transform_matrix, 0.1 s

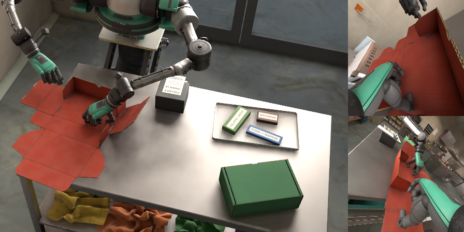R 463 -184 56, 4 15 -99, 39 91 15, 34, tips 16 13 109, 15 81 110, 6 44 75, -10 40 66, -21 39 59. L 575 52 2, 2 0 -100, -37 93 -1, 33, tips 16 -14 109, 15 -80 110, 6 -44 74, -10 -40 66, -22 -39 59. Base. Camera 1796 601 1474, -67 -14 -73, -25 97 5
right matrix: -0.918 0.394 0.044 0.463 0.396 0.907 0.147 -0.184 0.018 0.152 -0.988 0.056; gripper: 0.034; thumb: 0.016 0.013 0.109; index: 0.015 0.081 0.110; middle: 0.006 0.044 0.075; ring: -0.010 0.040 0.066; little: -0.021 0.039 0.059
left matrix: -0.927 -0.375 0.020 0.575 -0.375 0.927 -0.002 0.052 -0.017 -0.009 -1.000 0.002; gripper: 0.033; thumb: 0.016 -0.014 0.109; index: 0.015 -0.080 0.110; middle: 0.006 -0.044 0.074; ring: -0.010 -0.040 0.066; little: -0.022 -0.039 0.059
base: 0.000 0.000 0.000

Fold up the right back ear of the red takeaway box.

right matrix: -0.938 0.339 0.070 0.509 0.346 0.913 0.218 -0.188 0.010 0.228 -0.974 0.055
left matrix: -0.928 -0.371 0.009 0.573 -0.371 0.929 0.004 0.052 -0.010 0.001 -1.000 -0.011; gripper: 0.038; thumb: 0.018 -0.011 0.111; index: 0.015 -0.084 0.113; middle: 0.006 -0.044 0.075; ring: -0.009 -0.040 0.066; little: -0.021 -0.039 0.059
